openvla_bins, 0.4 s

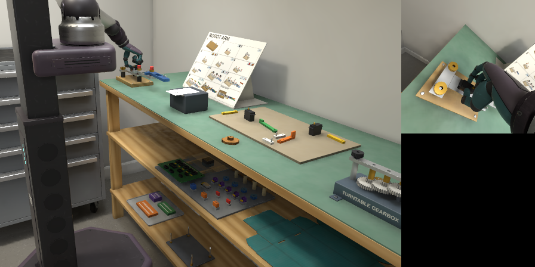R -341 -331 1895, -4 94 34, 84 -16 52, 7, tips 18 31 107, 19 61 108, 7 45 62, -10 43 56, -22 42 51. Base. Camera 1301, 4 -93 -36

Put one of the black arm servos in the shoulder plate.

128 137 132 127 127 128 0 128 128 128 128 128 128 128 128 128 128 128 128 128 128 128 128 128 128
